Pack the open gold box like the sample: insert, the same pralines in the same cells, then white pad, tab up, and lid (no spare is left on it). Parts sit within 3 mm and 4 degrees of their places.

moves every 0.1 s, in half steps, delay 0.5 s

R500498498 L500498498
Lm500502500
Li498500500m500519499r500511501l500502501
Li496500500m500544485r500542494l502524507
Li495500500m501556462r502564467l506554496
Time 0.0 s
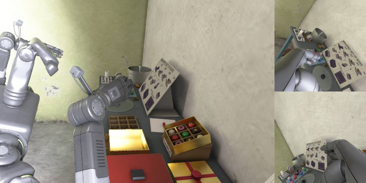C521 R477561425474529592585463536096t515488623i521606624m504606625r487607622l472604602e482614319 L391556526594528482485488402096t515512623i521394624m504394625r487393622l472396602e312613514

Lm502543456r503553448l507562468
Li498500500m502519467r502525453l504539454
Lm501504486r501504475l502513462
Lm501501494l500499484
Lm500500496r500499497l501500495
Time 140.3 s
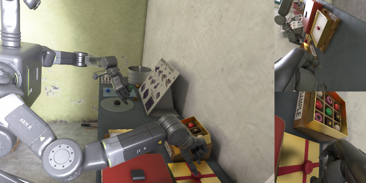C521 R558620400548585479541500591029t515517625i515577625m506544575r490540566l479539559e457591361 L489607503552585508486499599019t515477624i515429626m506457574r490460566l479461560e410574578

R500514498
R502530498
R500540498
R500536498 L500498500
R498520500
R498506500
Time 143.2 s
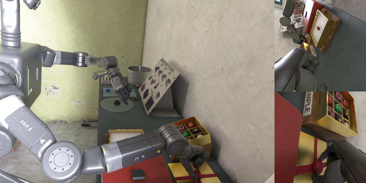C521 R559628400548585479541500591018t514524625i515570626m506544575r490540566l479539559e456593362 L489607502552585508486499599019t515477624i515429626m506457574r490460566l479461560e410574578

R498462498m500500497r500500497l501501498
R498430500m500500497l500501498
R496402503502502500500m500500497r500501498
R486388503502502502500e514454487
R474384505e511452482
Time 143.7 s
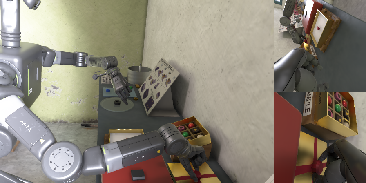C521 R559627400548585479541500591018t515524624i515568625m506544571r490540563l479539556e456593362 L489607502552585508486499599019t515477624i515429626m506457574r490460566l479461560e410574578

R461390508500502502500
R449394512501502504500
R438400518503502504500
R426414529503502504500t500506499i500493499r500501499l500500499
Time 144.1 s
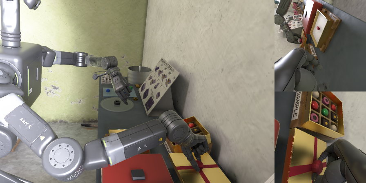C521 R558610400547586479541499591018t515524624i515569625m506544567r490541560l479540554e458587360 L489607502552585508486499599019t515477624i515429626m506457574r490460566l479461560e410574578

R414440539503502504500t500508498i501492498m500500499r500501498
R408464548503502506500t500509498i501491498m500501498l500501498
R403494556503502506500t500510498i501490497m500501498r500501498
R406520561503502506500t501511498i501489498m500501498r499501498l500501498
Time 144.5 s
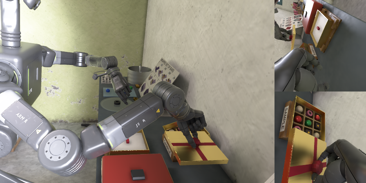C521 R549590402546587479543499591018t515524624i515569625m506544567r490541560l479540554e458580356 L489607502552585508486499599019t515477624i515429626m506457574r490460566l479461560e410574578

R410544560t501512497i501489497m500500498
R418556559503500504500t501512498r500501498
R420564558503500504500
R422566558503502504500
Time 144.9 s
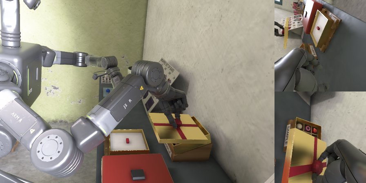C521 R531581411543588480544498590018t515524624i515568625m506545565r490542558l478541553e456579352 L489607502552585508486499599019t515477624i515429626m506457574r490460566l479461560e410574578

R426566557
R429564555
R439560544500500502500
R457552531
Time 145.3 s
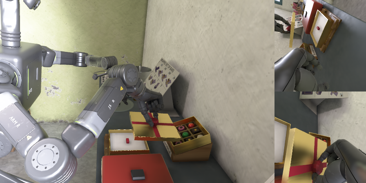C521 R514592423541589481545498589017t515524624i515568625m506545563r490543556l478542551e452586351 L489607502552585508486499599019t515477624i515429626m506457574r490460566l479461560e410574578

R478534514500500502500t501510498i502490498
R491516506t500507499i501494499
Rt500505499i501495499m500500501r500499501l501500501
Rm500500502r500499502
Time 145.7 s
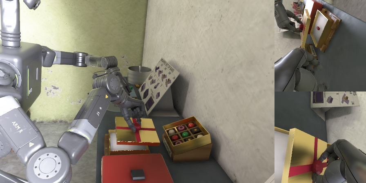C521 R500605434540590482545498589017t515524624i515568625m506545563r490543556l478542551e450595354 L489607502552585508486499599019t515477624i515429626m506457574r490460566l479461560e410574578

Rm500500503l501499502
Rr500499502
hold
R498502498
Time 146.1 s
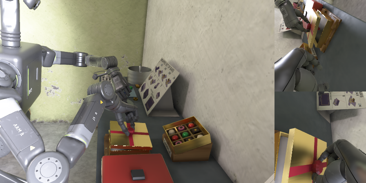C521 R498610436539590482546498589018t515524624i515568625m506545563r490543556l478542551e449597355 L489607502552585508486499599019t515477624i515429626m506457574r490460566l479461560e410574578

R498510498
R498514500
R498514500
R496512503
R493508503
R491504504500500498500
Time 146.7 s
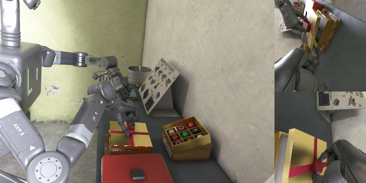C521 R498611436539590482546498589018t515524624i515569625m506545566r490541559l479541553e448598355 L489607502552585508486499599019t515477624i515429626m506457574r490460566l479461560e410574578

R489500504
R491502504497500496500
R493504503495500493500
R494506503492500491500
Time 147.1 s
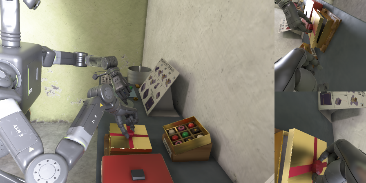C521 R497614436539590482546498589018t515524624i515569625m506545566r490541559l479541553e448599355 L489607502552585508486499599019t515477624i515429626m506457574r490460566l479461560e410574578

R494508503492500489500
R496504501494500491500
hold
R500498498 L498498498
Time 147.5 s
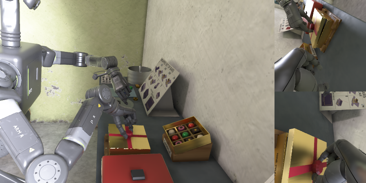C521 R496615437541589480545499589018t515524624i515569625m506545566r490541559l479541553e447600355 L489607502552585508486499599019t515477624i515429626m506457574r490460566l479461560e410574578

hold
hold
R498504500
R498510500500500498500
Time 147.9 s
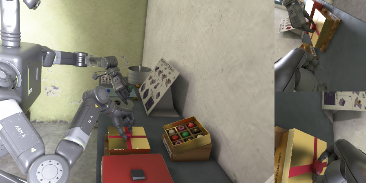C521 R495616438546585476545500589018t515524624i515569625m506545566r490541559l479541553e447601356 L489607503552585508486499599019t515477624i515429626m506457574r490460566l479461560e410574578

R498512498
R498508498
R498504498
hold
Rt501507499i501494499
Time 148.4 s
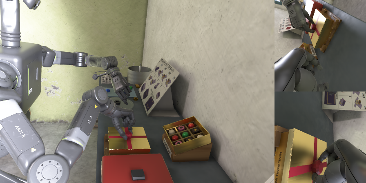C521 R496617438546585476545500589018t515524624i515569625m506545566r490541559l479541553e447601356 L489607502552585508486499599019t515477624i515429626m506457574r490460566l479461560e410574578

Rt501508499i501492499
Rt501509498i501491498m500500499r499501499l500501499
Rt501504499i501496499r500500499l500500499
Rt500499500i500500499m500500501r500499500l500499500
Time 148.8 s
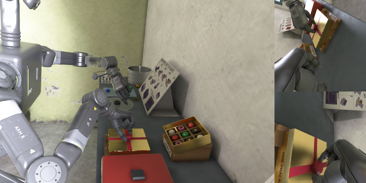C521 R495618438547585476545500589018t514524624i515569625m506545566r490541559l479541553e446602356 L489607502552585508486499599019t515477624i515429626m506457574r490460566l479461560e410574578

Rt500499500i500501500m500500501r500499501l500499501
Rt500498500i500502500r500500501
Rt500497500i500502500
Rt500497500i500503500
Rt501494500i500507500m500500502r500500502l501500502
Ri501507501m500499505l500500503
Rt502495500i500507501m500500506l500500503
Rt502497500i500505500m500499505r500500502l500500503
R500490500t502499500i501505500m500500503
R500468500i501503500m500500502r500500502
R501444485t501501500r500499504l501499502
